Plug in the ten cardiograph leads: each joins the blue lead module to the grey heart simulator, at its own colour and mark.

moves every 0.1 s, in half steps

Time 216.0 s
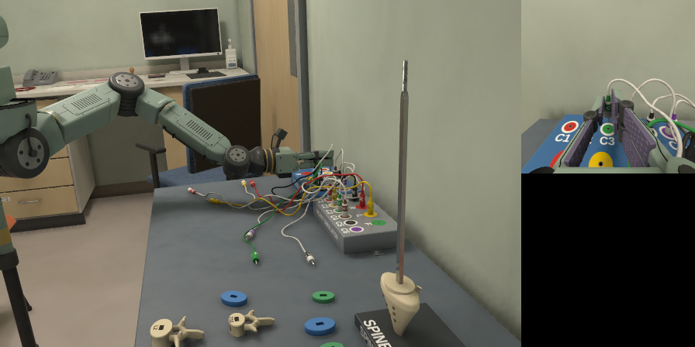C518 R537591566597506523523499403011e403543579

R502504498
R504508499
R502510500
R500512500
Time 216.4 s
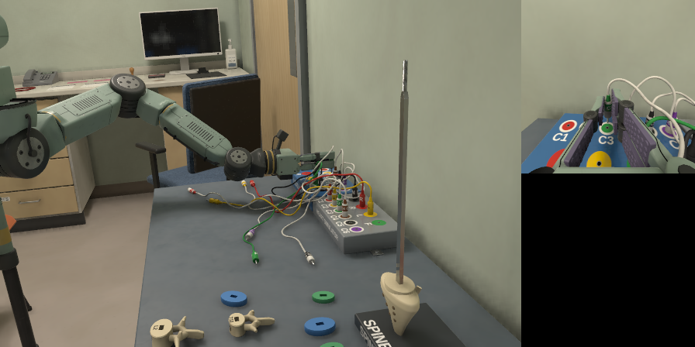C518 R537593566597506523523499403011e404544578

R500512500
R500512500
R500512500
R500510500
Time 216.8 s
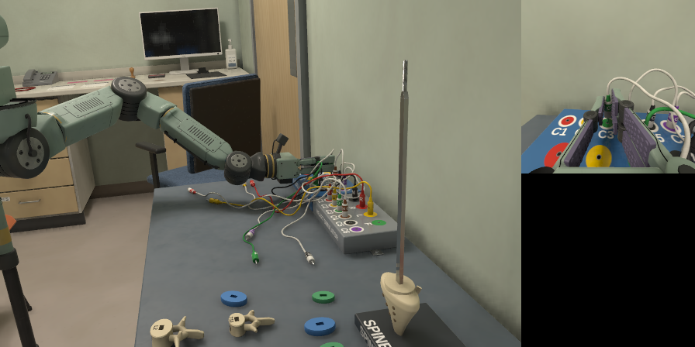C518 R537596566597506523523499403011e404546579

R500510500
R500512500
R500516500
R500518500
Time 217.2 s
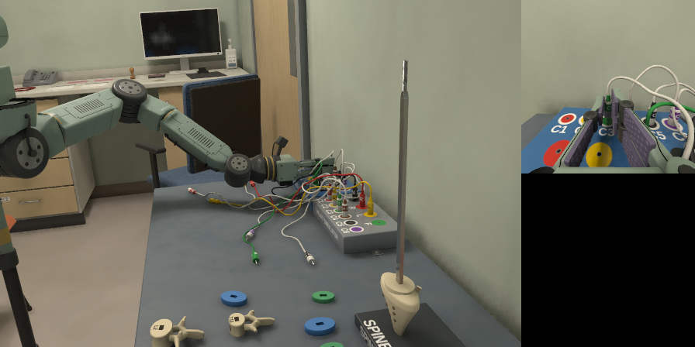C518 R537597566597506523523499403011e405548579

R502518498
R500520498
R502524500
R502528500
